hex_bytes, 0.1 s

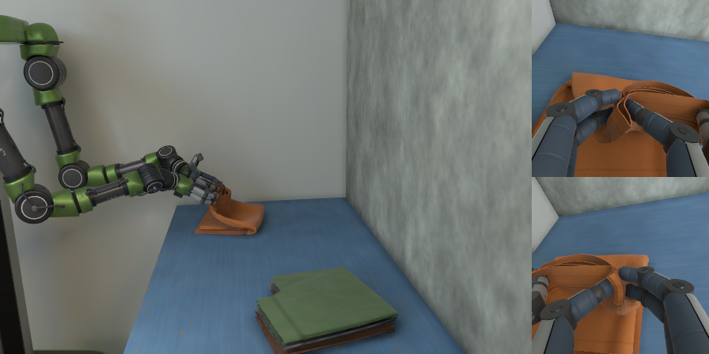R -189 483 1657, 88 46 12, 10 7 -99, 2, tips 0 -11 142, 12 7 143, -12 10 144. L -183 482 1769, 88 46 -8, -6 -7 -100, 1, tips 0 10 142, 12 -8 144, -12 -9 144. Base. Camera 1408, -1 24 97, 100 3 0

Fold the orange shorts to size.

7987F87D081B8107F5FFF8008008008008008008008008007977FA7D27FD813801FF5800800800800800800800800800800800800
